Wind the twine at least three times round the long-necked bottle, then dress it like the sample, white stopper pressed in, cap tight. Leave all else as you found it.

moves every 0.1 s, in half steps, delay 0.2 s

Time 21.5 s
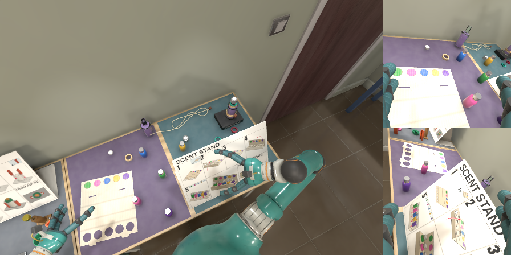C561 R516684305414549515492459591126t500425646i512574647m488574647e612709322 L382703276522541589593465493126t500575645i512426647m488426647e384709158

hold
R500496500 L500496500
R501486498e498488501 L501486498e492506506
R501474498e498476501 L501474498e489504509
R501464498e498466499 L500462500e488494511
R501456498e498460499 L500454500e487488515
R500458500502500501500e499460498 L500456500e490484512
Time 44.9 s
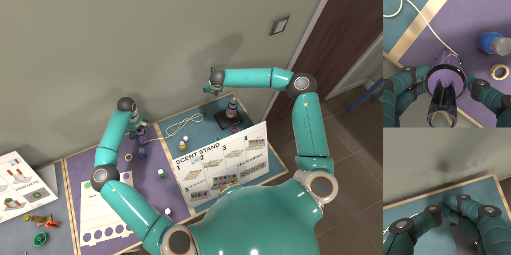C561 R516714422496589546599496516000t500496644i512502646m488503645e584643366 L424732372500600500456500410040t500529645i512472646m488471647e417675297

Rt500501500i500500499m500500499
R497506497499498498500t500494500i500507500m500506500
R492514493497498497500t500485501i500516501m500515501
R488522492495498494500t500481501i500519501m500519501 L500500500
R484528489494496492500i500516500m500515500
R481534488492496491500i500509500 L500500500
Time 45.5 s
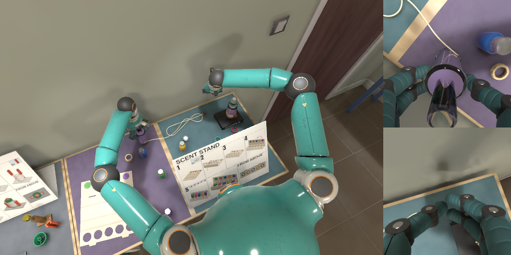C561 R515715421497589545599495516003t500489645i512509646m488509646e583644366 L424732372500600500456500410040t500529645i512472646m488471647e417675297

R479538485490494491500m500504500 L500500500
R479538485491494489500
R479536485493496489500i500501500
R481534488494496492500
R484528489493496494500
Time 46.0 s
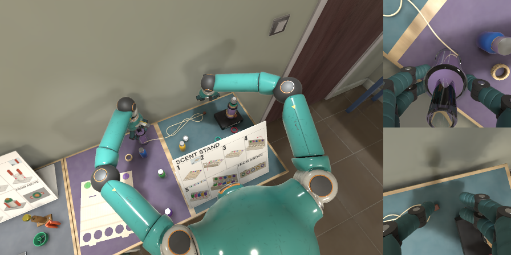C561 R510725417503592538597488521032t500475646i512524647m488524647e574650367 L424733372500600500456500410040t500529645i512472646m488471647e417675297

R488522490493496494500
R492514493
hold
hold
R500500500
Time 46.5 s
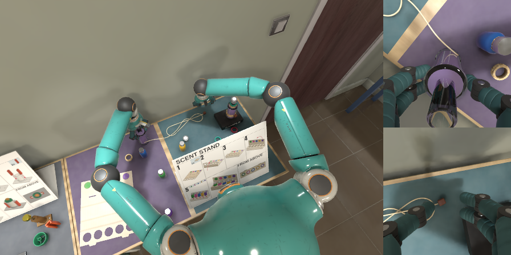C561 R506732415508594533595483525032t500475646i512524647m488524647e567655367 L424733372500600500456500410040t500529645i512472646m488471647e417675297

Re489486495
Re483472489
Re479468485
Re479472485
Re476470482
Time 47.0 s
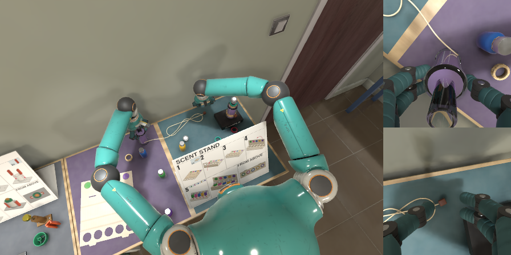C561 R506732415508594533595483525032t500475646i512524647m488524647e565652366 L424733372500600500456500410040t500529645i512472646m488471647e417675298

hold
Re488488492
hold
hold
hold
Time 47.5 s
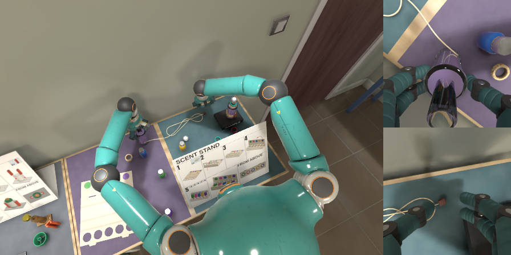C561 R506732415508594533595483525032t500475646i512524647m488524647e561646362 L424733372500600500456500410040t500529645i512472646m488471647e417675297

R502506501498506499500t500502500m500499500
R502514501498512499500t500506498i500496499m500496499
R500526500498520499500t500502500i500497500m500497500
R502532501498528501500t500505498i500496499m500496499
R502538501496532501500t500499501i500499501m500500501
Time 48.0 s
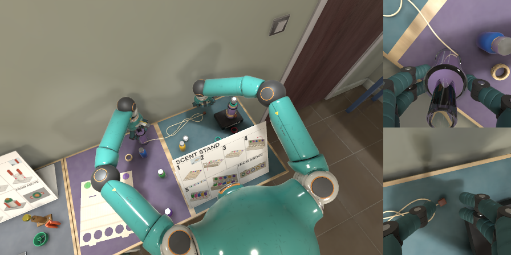C561 R506733415509594532596483521029t500477645i512524646m488523646e560647362 L424733372500600500456500410040t500529645i512472646m488471647e417675297

R501542502496536501500
R501542502496536501500
R502538501498532501500t500499500
R502534501498524501500
R502530501498518501500
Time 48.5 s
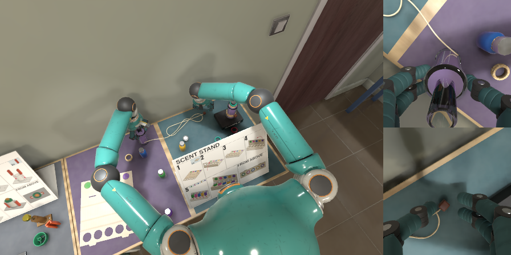C561 R507745415518595524598484489027t500478646i512521647m488522647e553658362 L424733372500600500456500410040t500529645i512472646m488471647e417675297

R500526500 Lt500486497m500515496
R500518500500504500500
R500512500
R500510500
hold
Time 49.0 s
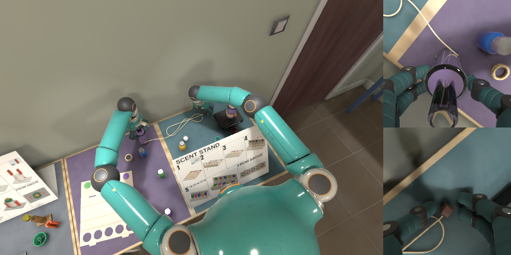C561 R507751415520596520596485477026t500478645i512521647m488522647e550666362 L424733372500600500456500410041t500529645i512472646m488471647e417675297

Rt500498501
hold
Rt500497502
Rt500501502i500495500m500495500
R504508499t500503501i500494499m500494499
Rt500504501i500494500m500494500
Rt500505500i500494500m500494500
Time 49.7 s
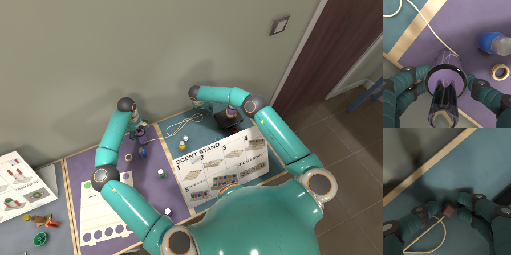C561 R507752415519596521596486477024t500480645i512520647m488521647e550666362 L424733372500600500456500410041t500529645i512472646m488472647e417675297

Rt500505500i500495500m500495500
Rt500506500i500494500m500494500
Rt500505500i500494500m500494500
Rt500503500i500494500m500497500
Rt500500499i500494499m500500499
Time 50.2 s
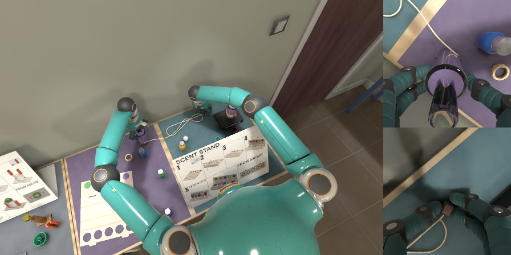C561 R506752415519596521596486477010t500485646i512511647m488512647e550666362 L424733372500600500456500410041t500529645i512472646m488472647e417675297

Rt500507497i500496498m500494497
Rt500513494i500494496m500489495
Rt500517493i500491495m500486494
Rm500485494
R504502499i500495498
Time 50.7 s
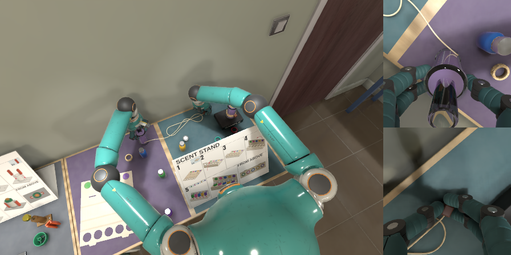C561 R507752415519596520596485477002t500488644i512503644m488511647e550666362 L424733372500600500456500410041t500529645i512472646m488472647e417675297

R504498499i500498499
R502492499m500484493
R500482500
R500474500
R500470500
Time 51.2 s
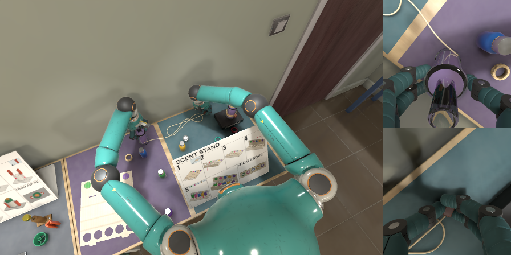C561 R507751415520596520596485477000t500489644i512500643m488512647e551666362 L424733372500600500456500410041t500529645i512472646m488472647e417675297

R502470501
R502470501e501476496
R500476500
R499484498t500512495m500482492
hold
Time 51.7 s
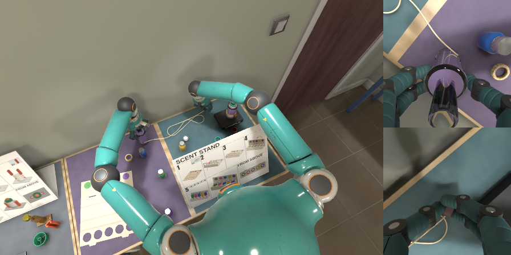C561 R507743415520596520596485477000t500489644i512500643m488512647e552660362 L424733372500600500456500410041t500529645i512472646m488472647e417675297

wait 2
R500500500
R500498500
R500484500502498501500
R502466501504496501500
R504442501505494504500
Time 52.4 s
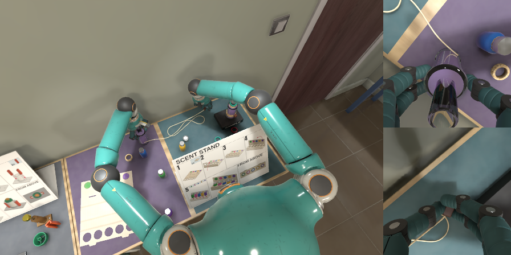C561 R507741415520596520596485477000t500489644i512500643m488512647e552659361 L424733372500600500456500410041t500529645i512472646m488472647e417675297

R504422501505492504500i500499500m500481492
R504406501507490504500e524434490
R504400501508490502500e526432483
R506396502508488502500e528436483
R506396502507488504500t500510496i500501501m500483492e532444484
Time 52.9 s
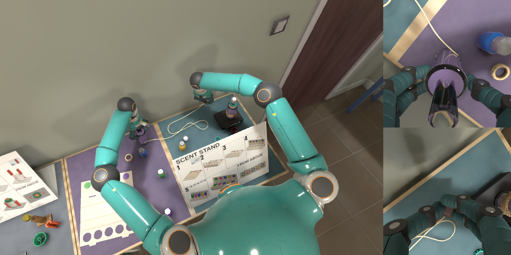C561 R508727416517595525598488482000t500489644i512500643m488512647e557646360 L424733372500600500456500410041t500529645i512472646m488472647e417675297

R507394504509490505500t500508497i500503501m500485493e530446482
R511400505507490504500e527452481
R517404507508490502500
R522400511511494505500i500501500
R529408515511498505500
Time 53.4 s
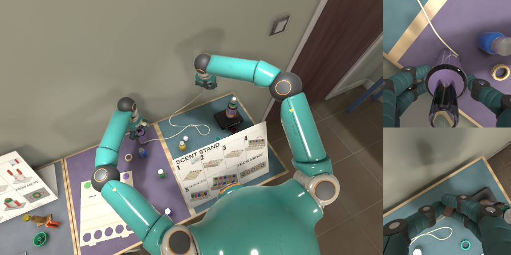C561 R509696417509593535599493493001t500488645i512502644m488511647e565630355 L424733372500600500456500410041t500530645i512472646m488472646e417675298

R538412520512500503500
R545414524513504504500
R551416526515508505500e537468480
R557420527515510506500e542476485
R558424530515510506500e543488494
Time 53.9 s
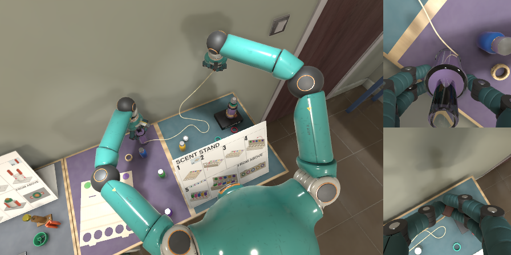C561 R518670422505589545600498494002t500488645i512503644m488511647e576620351 L424733372500600500456500410041t500530645i512472646m488472647e417675297

R558432530513510504500
R551436526513508504500
R536452519510506503500
R525468514506504502500
R513484506
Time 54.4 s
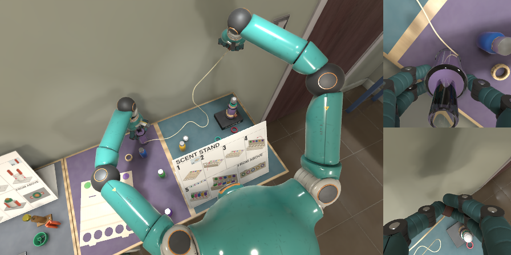C561 R533649430505583556599505485002t500488645i512503644m488511647e586616349 L424733372500600500456500410041t500530645i512472646m488472647e417675297

R504494501502500501500
hold
hold
hold
hold
